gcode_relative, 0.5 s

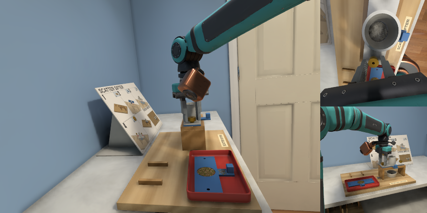R 653 59 132, 0 1 -100, -26 -97 -1, 36. Camera 162 400 279, 90 -41 -16, -43 -90 -10

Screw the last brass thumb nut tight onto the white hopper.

G91 G1 X0.1 Y0.0 Z-0.5 A-0.4 B-0.1 C0.5 S19.4
